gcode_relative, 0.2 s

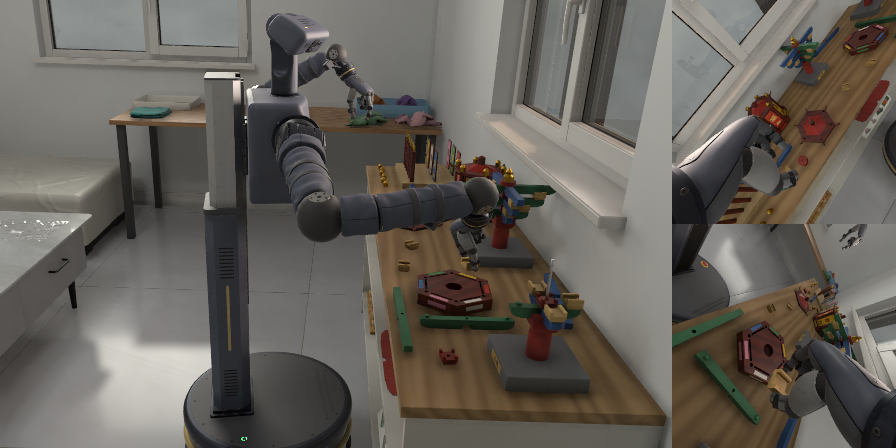R 428 -448 162, 33 2 -95, -5 100 1, 16, tips 15 24 124, 15 66 125, 7 45 63, -10 43 56, -22 42 50. L 339 399 332, 0 0 -100, -83 56 0, 21, tips 15 -22 124, 15 -72 125, 7 -44 74, -10 -40 66, -22 -39 59. Base. Camera -75 -1596 694, 16 92 -35, 99 -16 3

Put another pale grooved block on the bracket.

T1 G91 G1 X8.4 Y-44.9 Z10.0 A0.0 B0.1 C-3.0 S1.3
T2 G91 G1 X0.0 Y0.0 Z0.0 A0.0 B0.0 C0.0 S20.4
